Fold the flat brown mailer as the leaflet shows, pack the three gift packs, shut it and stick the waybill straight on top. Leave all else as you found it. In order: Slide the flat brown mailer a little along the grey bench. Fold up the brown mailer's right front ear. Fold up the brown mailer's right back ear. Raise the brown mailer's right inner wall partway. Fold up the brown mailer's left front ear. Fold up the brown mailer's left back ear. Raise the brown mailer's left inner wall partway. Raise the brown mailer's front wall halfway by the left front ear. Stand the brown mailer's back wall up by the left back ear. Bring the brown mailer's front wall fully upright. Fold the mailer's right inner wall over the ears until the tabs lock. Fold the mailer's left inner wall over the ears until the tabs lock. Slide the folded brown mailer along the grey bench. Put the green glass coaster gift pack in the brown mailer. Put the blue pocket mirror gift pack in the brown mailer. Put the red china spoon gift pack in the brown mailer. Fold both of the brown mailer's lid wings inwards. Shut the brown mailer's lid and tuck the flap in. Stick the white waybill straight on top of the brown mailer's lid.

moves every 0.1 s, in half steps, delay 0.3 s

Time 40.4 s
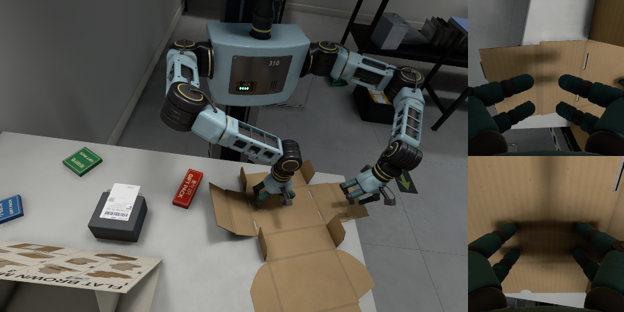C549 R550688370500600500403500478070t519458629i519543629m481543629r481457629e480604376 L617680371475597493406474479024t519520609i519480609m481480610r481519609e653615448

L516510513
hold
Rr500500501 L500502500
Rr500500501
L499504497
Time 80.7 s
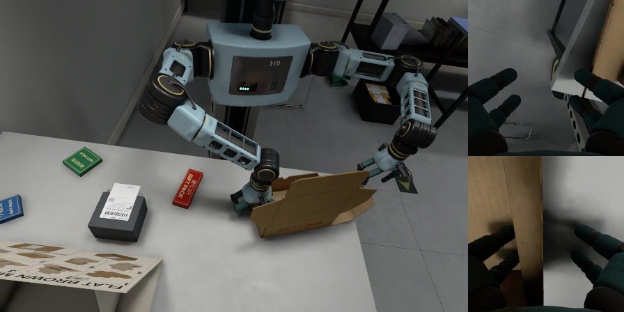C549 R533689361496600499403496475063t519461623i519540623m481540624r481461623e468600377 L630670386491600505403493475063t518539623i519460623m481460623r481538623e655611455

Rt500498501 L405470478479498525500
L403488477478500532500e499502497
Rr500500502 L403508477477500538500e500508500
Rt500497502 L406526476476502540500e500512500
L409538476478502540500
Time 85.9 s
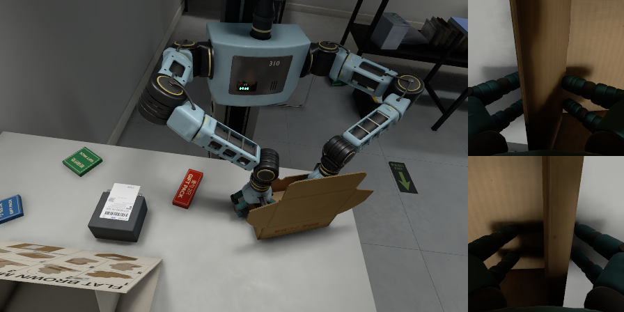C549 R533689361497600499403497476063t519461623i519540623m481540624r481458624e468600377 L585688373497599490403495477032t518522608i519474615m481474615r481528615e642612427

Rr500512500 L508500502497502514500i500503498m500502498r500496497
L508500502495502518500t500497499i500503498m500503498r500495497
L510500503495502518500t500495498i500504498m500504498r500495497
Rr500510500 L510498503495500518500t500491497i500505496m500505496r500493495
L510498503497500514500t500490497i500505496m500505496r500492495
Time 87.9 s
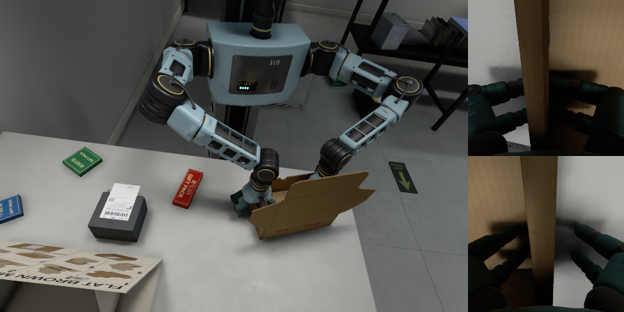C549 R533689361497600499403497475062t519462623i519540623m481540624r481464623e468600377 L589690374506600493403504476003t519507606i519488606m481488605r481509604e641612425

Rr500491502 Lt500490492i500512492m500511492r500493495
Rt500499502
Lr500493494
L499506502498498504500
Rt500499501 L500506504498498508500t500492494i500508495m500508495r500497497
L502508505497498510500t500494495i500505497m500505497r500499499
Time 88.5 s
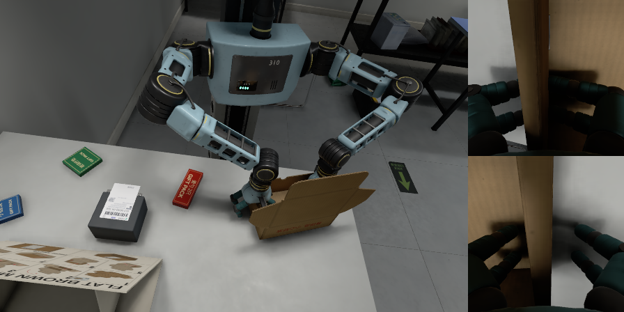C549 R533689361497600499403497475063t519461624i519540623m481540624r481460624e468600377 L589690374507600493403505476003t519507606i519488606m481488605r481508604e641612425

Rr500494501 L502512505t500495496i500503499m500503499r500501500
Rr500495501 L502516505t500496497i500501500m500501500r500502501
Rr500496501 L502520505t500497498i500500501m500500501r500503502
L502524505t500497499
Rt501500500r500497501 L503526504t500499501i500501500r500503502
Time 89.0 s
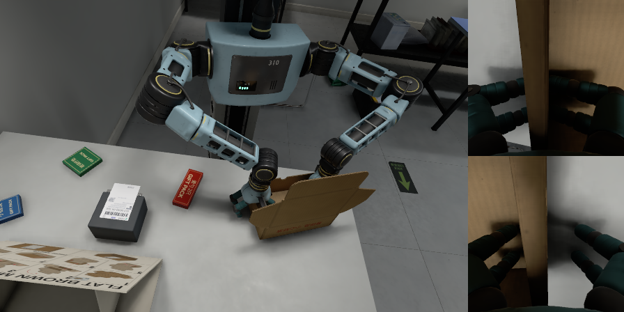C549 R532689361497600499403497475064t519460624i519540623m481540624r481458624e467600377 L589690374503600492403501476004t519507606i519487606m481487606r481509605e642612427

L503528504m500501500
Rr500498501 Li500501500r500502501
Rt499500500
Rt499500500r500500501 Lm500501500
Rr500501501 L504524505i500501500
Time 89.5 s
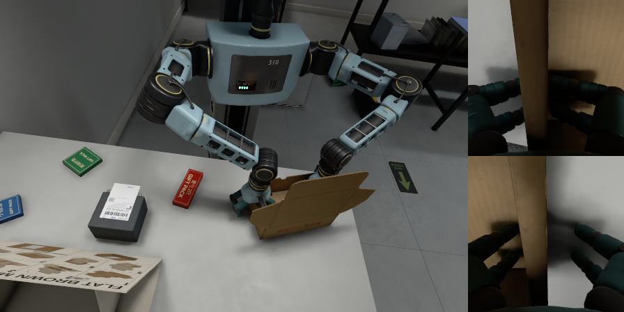C549 R532689361497600499403497475064t519460624i519540623m481540624r481456624e468600377 L589691374503600493403501475006t519507608i519486607m481486607r481513607e642613426

Rr500502501
Rt500499500r500503501
Lt500499500m500501500
Rr500504501 Li500501499
R495508497r500505501 L500518500t500495497i500508495m500508495r500494496
R487504491 L491510495495498502500t500490492i500515488m500515488r500487489
R470504479r500506501 L475508487t500487488i500519482m500519482r500483484
R453504465498498504500r500508501 L454508475495496502500i500519483m500518483r500487489
R434504453498496504500 L432508461i500518483r500490492e453504447
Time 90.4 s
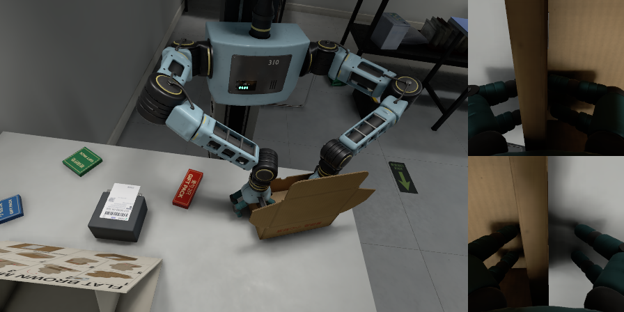C549 R532689361497600499403497475064t518460623i519540623m481540624r481456624e467600377 L589691374503600494403501475004t519506607i519486607m481487607r481509604e642613426

R420504443498494504500r500508500 L417508453496496500500e439504440
R412504439498494504500t500501500 L409508449495496502500e430506437
R409504437r500507500 L406508447495494502500
R414504440498496504500r500506500 L411508450495494502500
R421504444499496502500 L418508453495494502500
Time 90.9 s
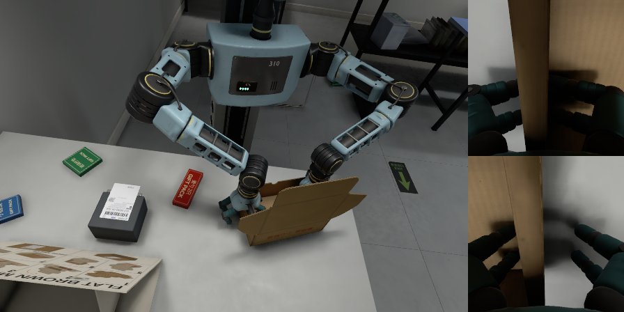C549 R521689352496600499404496473065t518459623i519540623m481540624r481460624e458601378 L577691367503600493404501473003t519506607i519487607m481487607r481506603e632613416

R436504454499496502500 L431508463
R450504466 L449508472495496502500
R468504480r500502500 L468508483
L482508490
R491504495r500501500
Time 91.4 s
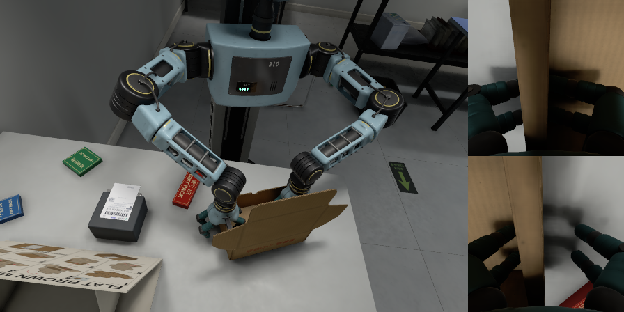C549 R507689342496600499405496470064t518460623i519540623m481540624r481463624e450602380 L563691359503600493405501470003t519506607i519487607m481487607r481506603e619615407

Rr500500501
Rr500499501
hold
R500500500500500500500r500498501
Rr500498500
hold
Rr500497500
Rr500497500
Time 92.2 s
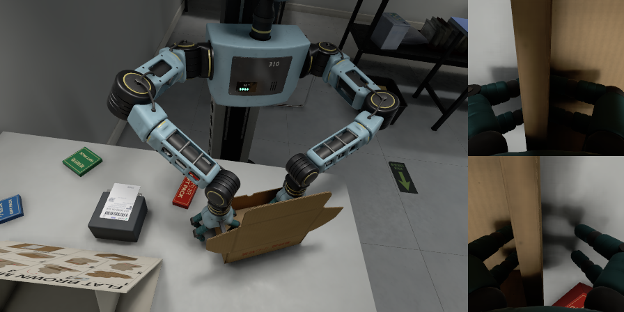C549 R505689340496600499405496470064t518460623i519540623m481540624r481462624e449603380 L561691358503600493405501469003t519506607i519487607m481487607r481506603e617615407

R499502502t500489507i500512507m500512507r500484508 L497506501t500494495i500510492m500510492r500495496
R497504501499500502500t500476508i500524508m500524508r500469507 L497502501t500499500i500499500m500500499r500501500
Rt500474506i500524506m500524506r500466504 L498498499t500502500i500498500m500498500r500502500
R499510502t500481501r500469500 L498494499t500504500i500496500m500496500r500504500
R503490504t500493500r500472495 L497470501t500514500i500491500m500491501r500511502
R503442506t500499500i500503500r500484494 L498426504t500526506i500476511m500476512r500522511
R501392512r500491496 L497384510t500531517i500468522m500465522r500532526
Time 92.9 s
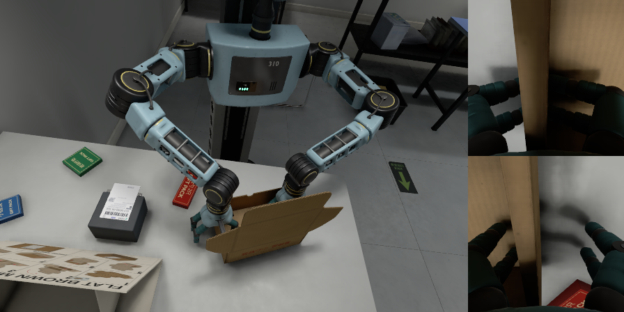C549 R504686340498600500405498470109t518437631i519562631m481562631r481449635e448602381 L560690358503600493405500469007t519507608i519484608m481484608r481507603e617615407

R496360516r500501500 L497358514t500530522i500471521m500471521r500532525
R471362516498502504500r500505501 L511352522499506502500t500519516i500485513m500485512
R434382517499506502500r500507502e442458544 L534356530497516501500r500513507
R393408517500512500500r500505501e416476559 L564362533494528503500m500502501
R365430522500518500500e399494573 L588368534490542506500
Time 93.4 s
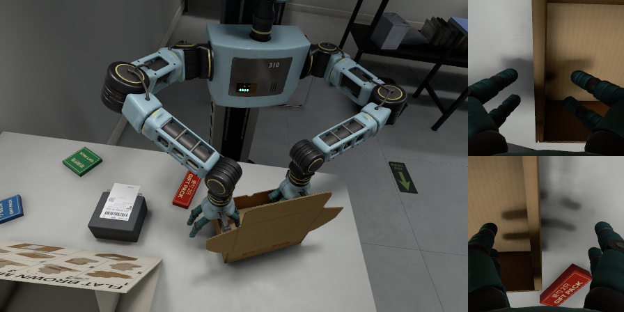C549 R504672341496600498405496470112t518434631i519566631m481566631r481428629e444595384 L560673358503600491405500469075t518544627i519452628m481451629r481540627e621606409

R348444525500522500500e394514582 L601376523486560509500
R342454528500526500500e398528588 L609388504482580513500
R338462526500528500500 L604410481478596515500
R336474522500530500500 L586436458474608515500
R333486519500530500500 L569458444471612516500
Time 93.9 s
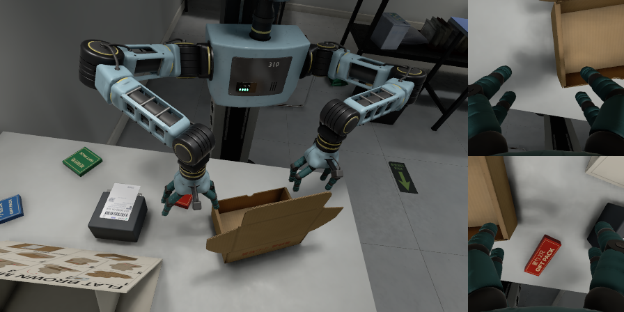C549 R481655344496600497402496480112t518434631i519566631m481566631r481434631e424594399 L574646363495599484400495495081t519549631i519451631m481451631r481549631e637598423

R330498515500532500500 L552474437468614517500
R331510511500532500500 L546478436468616517500
R331522509499532502500 L545476438467616519500
R333532505499532502500 L552474426471602516500
R335544502497534501500 L560480405477578513500
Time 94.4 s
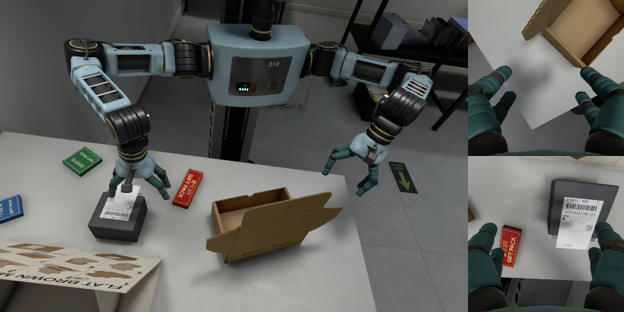C549 R452650348497600497400497498112t518434631i519566631m481566631r481434631e412603413 L588635355472594480420489559081t519549631i519451631m481451631r481549631e643602429

R338554501497536501500 L556490410485550508500
R341566500498536499500 L537498440
R347576513497540501500
R358582532497542501500
R380576567497542501500e491548554 L504498502
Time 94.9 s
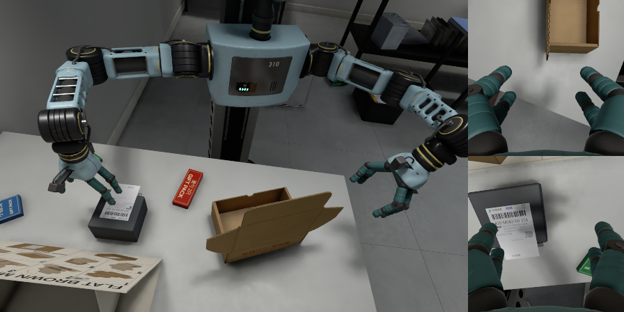C549 R419657348498600497402498520112t518434631i519566631m481566631r481434631e406614424 L598630339451587489472496596081t519549631i519451631m481451631r481549631e634605418

R409562605497538501500e493572589
R442542637497530501500e501586621
R470520657497522501500e513586636
R489504667500514500500e523562647
R501492671502508501500e529522652
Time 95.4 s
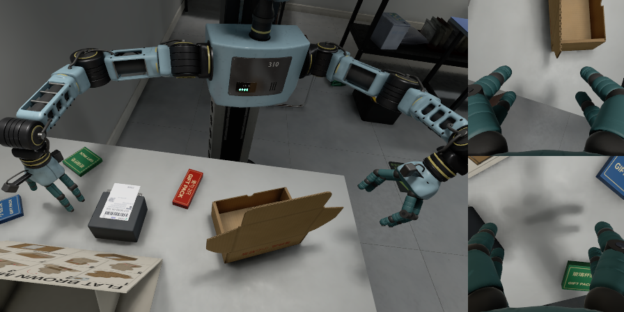C549 R391672358498600496412500548112t518434631i519566631m481566631r481434631e405625439 L600630335451587489476498597081t519549631i519451631m481451631r481549631e630604415

R503502654e529482643
R502526622
R502538581
R503530545
R502516522
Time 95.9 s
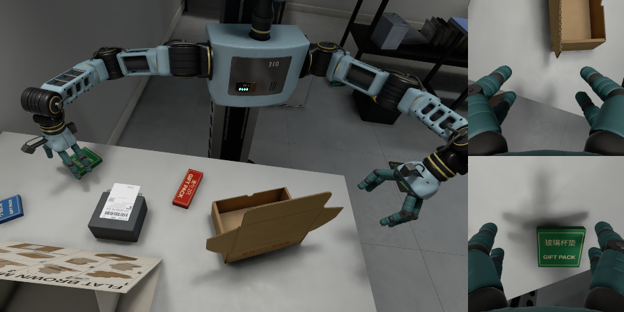C549 R389674386497600494416501555112t518434631i519566631m481566631r481434631e409632463 L600630335451587489476499597081t519549631i519451631m481451631r481549631e630604415

hold
hold
hold
hold
hold
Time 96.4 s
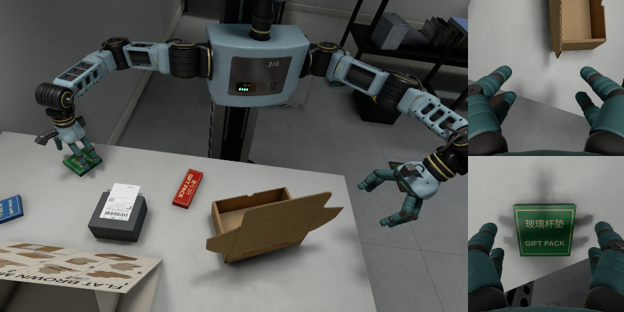C549 R389679396497600496416500555112t518434631i519566631m481566631r481434631e412630472 L600630335451587489476499597081t519549631i519451631m481451631r481549631e629604415

hold
R502498501 L503498506
hold
L503498506
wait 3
Lt500502501i500499501m500498501r500502500
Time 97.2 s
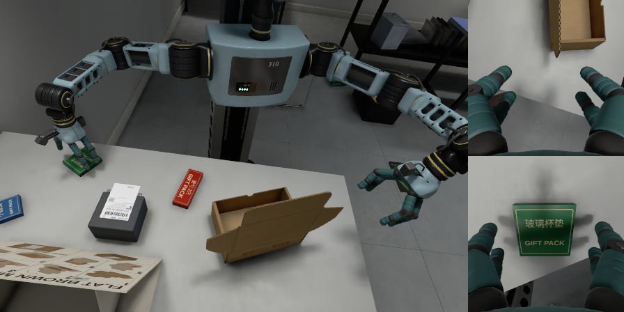C549 R389679396497600496416500555112t518434631i519566631m481566631r481434631e412630472 L600630336451587489476499597081t519549631i519451631m481451631r481549631e630604415

Lt500506501i500494501m500494501r500506500
Lt500512501i500488501m500488501r500512501
Lt500514500i500485500m500485500r500515500
Lt500512499i500488499m500488499r500513499
Lt500506499
hold
Lr500501500
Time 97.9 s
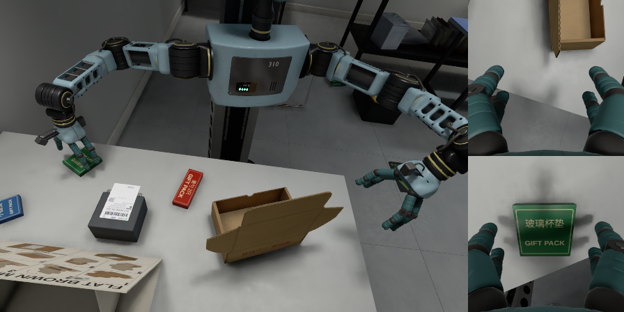C549 R389679396497600496416500555112t518434631i519566631m481566631r481434631e412630472 L600630336451587489476499597110t518564632i519437632m481437632r481563632e630604415

Li500499500m500499500
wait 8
R506516501t500502500i500497500m500497500r500503500
R510532503t500505500i500495500m500494500r500505500
R510544503499502502500t500505500i500495500r500505500
R507544504t500505500i500495500m500495500r500505500e504508505
R505532503t500505500i500495500m500495500r500505500e504510502
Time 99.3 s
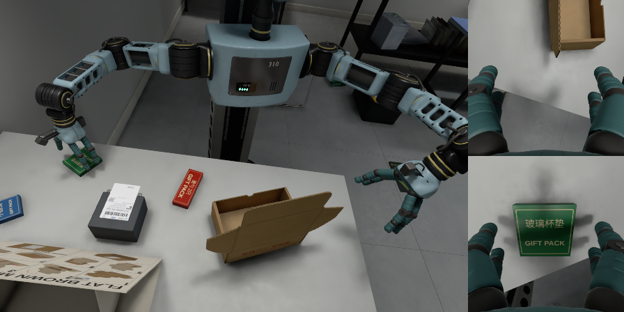C549 R390680396497600496416500555112t518435631i519565631m481565631r481435631e412630472 L600630336451587489476499597112t518566631i519434631m481434631r481566631e630604415

R504516502498500499500t500505500i500495500m500495500r500505500
Rt500505500i500495500m500495500r500505500
R501500503t500505500i500495500m500495500r500505500
Rt500505500i500495500m500495500r500505500
Rt500505500i500495500m500495500r500505500
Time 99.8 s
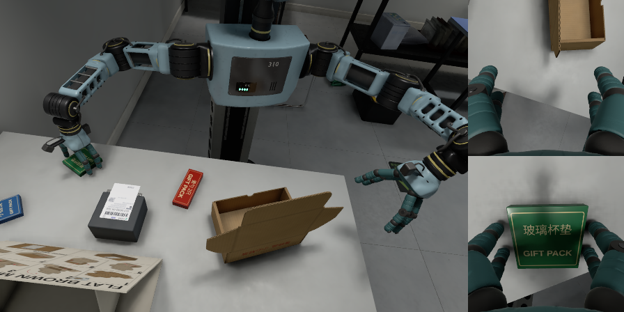C549 R391687396497600496417500556098t518443631i519557631m481556631r481443631e412631473 L600630336451587489476499597112t518566631i519434631m481434631r481566631e630604415

Rt500505500i500495500m500501500r500505500
Rt500505500i500495500m500502500r500505500
Rt500501500i500499500m500498500r500501500
Rt500504501i500493501m500491501r500506501
Rt500507501i500487501m500485501r500511501
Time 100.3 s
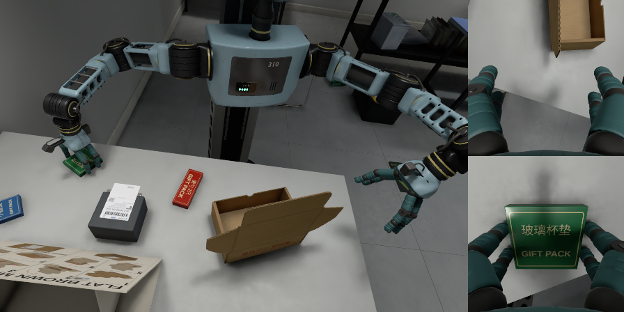C549 R391687396497600495417500555085t518451631i519552631m481553631r481450631e412631473 L600630336451587489476499597112t518566631i519434631m481434631r481566631e630604415

Rt500510501i500483501m500484501r500515501
R502494501m500486501
R501468494i500485501
R501444478500498500500
R499438438500496500500t500509500e472484439
R498444394500492500500e459476398
R497454359499490502500e457470365
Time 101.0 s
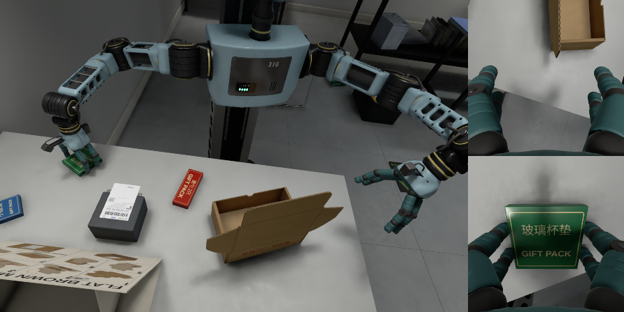C549 R391685396497600495417500555083t518451631i519550631m481550631r481451631e412631473 L600630336451587489476499597112t518566631i519434631m481434631r481566631e630604415

R500458345499490502500e465460351
R506456342499488502500e478454347
R514448344499486502500
R527438349497482501500
R541430356497478501500
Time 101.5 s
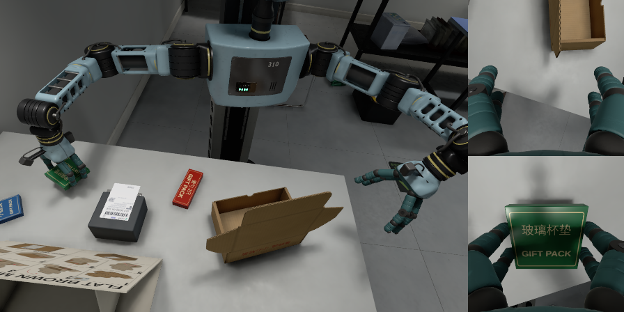C549 R390675370498600496413500550083t518451631i519550631m481550631r481451631e404624447 L600630336451587489476499597112t518566631i519434631m481434631r481566631e630604415

R562420372496474503500
R584414391496470503500
R608412422497468501500
R628416453497466501500
R641422483500464500500
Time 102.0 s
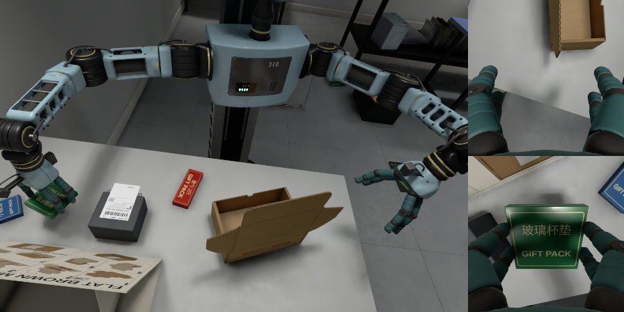C549 R399661342498600495407500536083t518451631i519550631m481550631r481451631e408612421 L600630336451587489476499597112t518566631i519434631m481434631r481566631e630604416

R650432504500464500500
R654444522500466500500
R657456533500466500500e510480485
R660468541501468498500e512478482
R661478544501468498500e518474476
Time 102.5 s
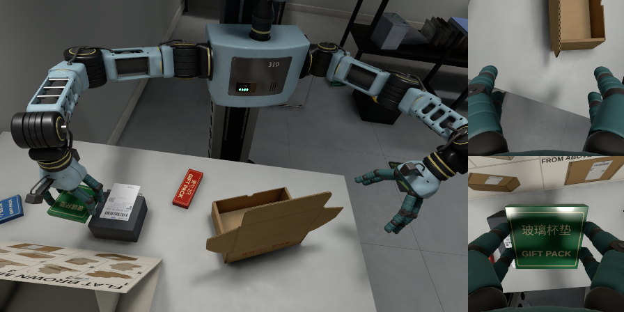C549 R426647336499600494401500513083t518451631i519550631m481550631r481451631e411607413 L600630336451587489476499597112t518566631i519434631m481434631r481566631e630604416

R662490545501470498500 Le496494498
R662502542501470498500
R662512537501474498500
R663520531501476498500
R663528527501478498500
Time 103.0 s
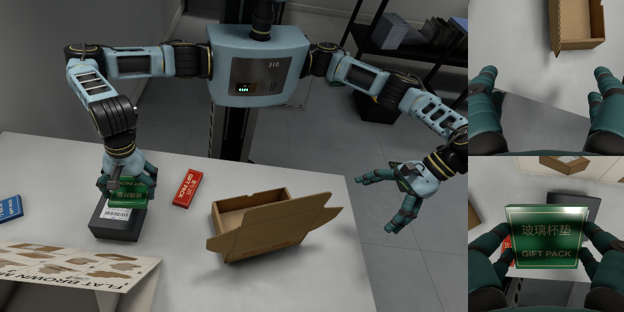C549 R458643344500600494400499491083t518451631i519550631m481550631r481451631e415603408 L600630336451587489476499597112t518566631i519434631m481434631r481566631e630604416

R663532522501480498500
R664538516500484496500e588478422
R664540512500486496500e601478423
R663542506499490497500
R662542503499492497500
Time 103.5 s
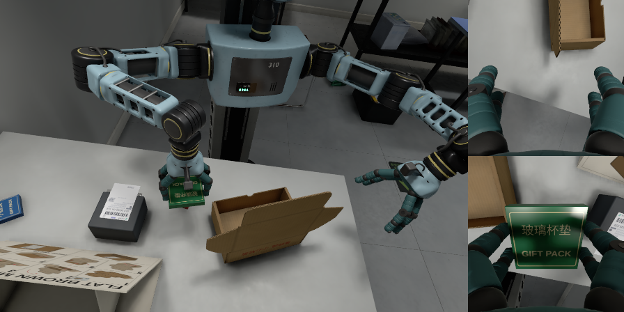C549 R490648348500600495403499476083t518451631i519550631m481550631r481451631e427597395 L600630336451587489476499597112t518566631i519434631m481434631r481566631e630603416

R663542502
R658544499
R630554500
R596560500
R556548501499500497500
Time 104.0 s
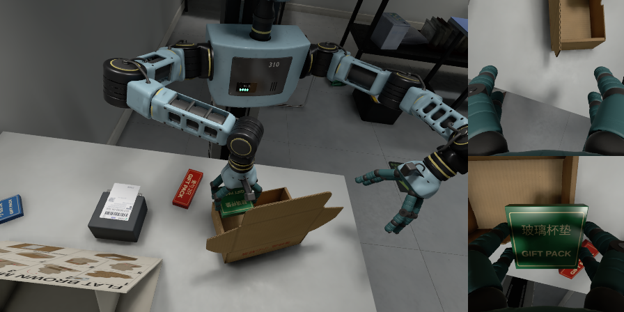C549 R522656348500600495404499471083t518451631i519550631m481550631r481451631e452596381 L600630336451587489476499597112t518566631i519434631m481434631r481566631e631603416

hold
hold
hold
hold
hold
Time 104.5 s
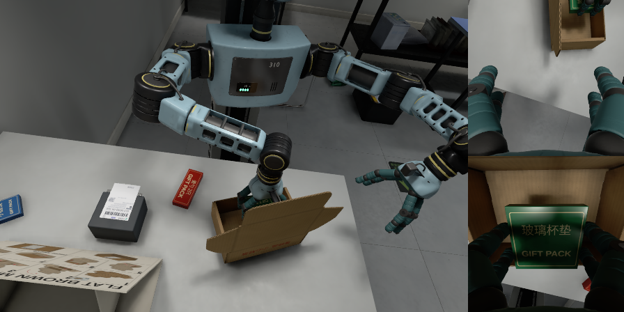C549 R535665348501600495404500471083t518451631i519550631m481550631r481451631e463599377 L601630336451587489476499597112t518566631i519434631m481434631r481566631e631603416

hold
hold
R497500501
hold
hold
R496498503
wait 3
R499534502e506512497
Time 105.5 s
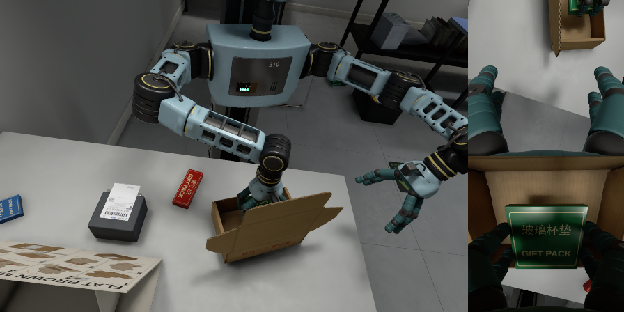C549 R535665348502600495404500471083t518451631i519550631m481550631r481451631e463599377 L601630336451587489476499597112t518566631i519434631m481434631r481566631e631603416

R499570502e510524494
R499598502
R499604502
R497588501
R496564503
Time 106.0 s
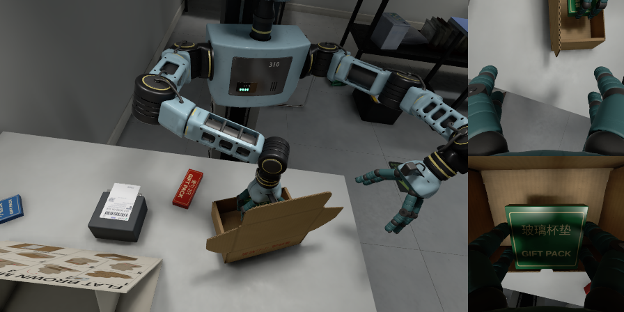C549 R535671348502600495404500471083t518451631i519550631m481550631r481451631e464602377 L601630336451587489476499597112t518566631i519434631m481434631r481566631e631603416

R498536504
hold
hold
hold
hold
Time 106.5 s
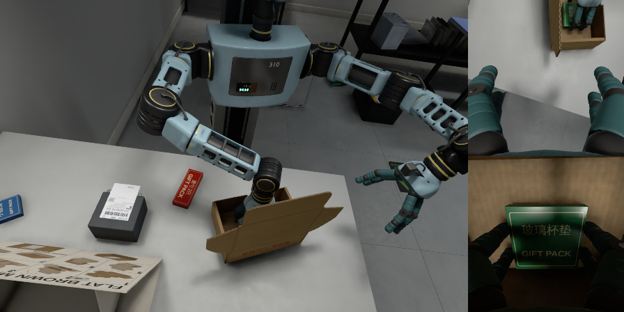C549 R535686348502600495404500471083t518451631i519550631m481550631r481451631e465608376 L601630336451587489476499597112t518566631i519434631m481434631r481566631e631603416

Rt500507501i500488501m500490501r500510501
Rt500502500i500496500m500497500r500503500
Rt500499500i500501500m500501500r500499500
Rt500497500i500503500m500503500r500497500
Rt500495500i500505500m500505500r500495500
Rt500491500i500508500m500508500r500492500
Rt500493500i500505500m500505500r500494500
Rt500496500
hold
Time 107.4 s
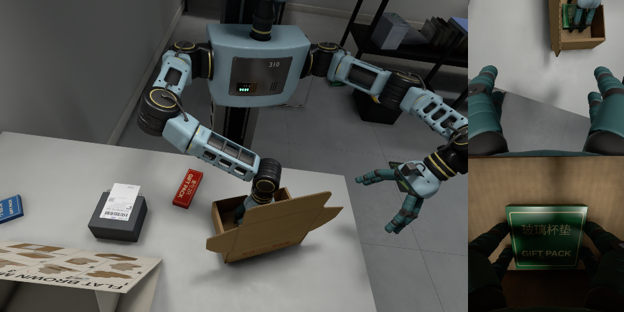C549 R535686348502600495404500471091t518447631i519554631m481554631r481447631e465608376 L601630336451587489476499597112t518566631i519434631m481434631r481566631e631603416

hold
R498494504
R498468504
R498434504
R497398505
R490376506
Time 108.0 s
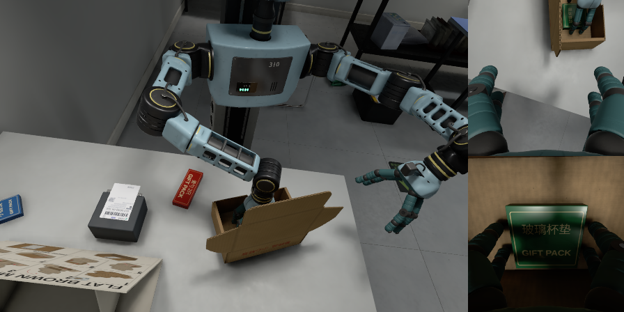C549 R535685348502600495404500471101t518441631i519558631m481558631r481442631e465608376 L601630336451587489476499597112t518566631i519434631m481434631r481566631e631603416

R459376509500498500500
R421392512
R380416512e392466539
R355438512502496501500e377478551
R339456508
